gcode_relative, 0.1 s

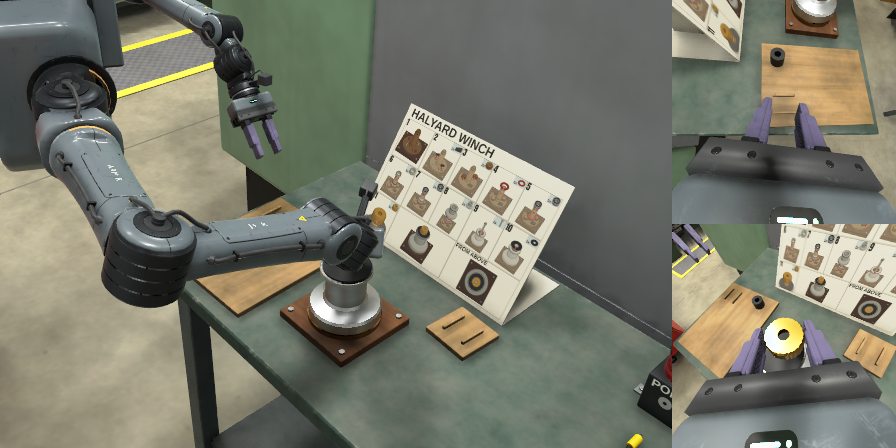R 483 -279 210, 33 75 -58, 92 -40 1, 54. L 403 138 157, 22 -68 -70, -95 -31 0, 34. Base. Camera 121 -1312 1050, 24 77 -60, 96 -27 3

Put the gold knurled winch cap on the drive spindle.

T1 G91 G1 X-3.9 Y2.5 Z-5.5 A-0.4 B0.1 C1.0 S43.8
